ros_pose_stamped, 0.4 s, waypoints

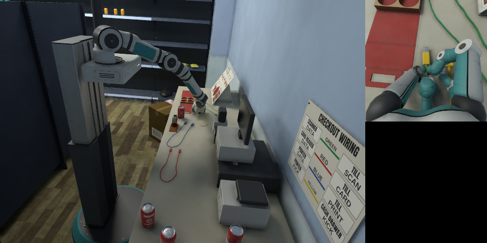R 524 562 4, -8 70 -71, 65 -50 -57, 25, tips 0 27 104, 25 -8 108, 7 6 134, 15 -20 72, -6 -3 133. Base. Camera 509 -1084 760, -5 88 -46, 99 9 5
pose: {position: {x: 0.5245, y: 0.5618, z: 0.0043}, orientation: {x: -0.860, y: -0.336, z: -0.098, w: 0.371}}
gripper: {position: 0.0249}
thumb: {thumb_x: 0.0000, thumb_y: 0.0273, thumb_z: 0.1036}
index: {index_x: 0.0252, index_y: -0.0083, index_z: 0.1083}
middle: {middle_x: 0.0067, middle_y: 0.0056, middle_z: 0.1337}
ring: {ring_x: 0.0154, ring_y: -0.0200, ring_z: 0.0721}
little: {little_x: -0.0063, little_y: -0.0035, little_z: 0.1328}
base: {forward: 0.0000, left: 0.0000, turn_left: 0.000}

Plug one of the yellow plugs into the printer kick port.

pose: {position: {x: 0.5196, y: 0.5585, z: 0.0126}, orientation: {x: -0.861, y: -0.336, z: -0.096, w: 0.371}}
gripper: {position: 0.0255}
thumb: {thumb_x: 0.0000, thumb_y: 0.0316, thumb_z: 0.0902}
index: {index_x: 0.0254, index_y: -0.0085, index_z: 0.1087}
middle: {middle_x: -0.0070, middle_y: 0.0029, middle_z: 0.1266}
ring: {ring_x: 0.0132, ring_y: -0.0186, ring_z: 0.0881}
little: {little_x: 0.0023, little_y: 0.0083, little_z: 0.1237}
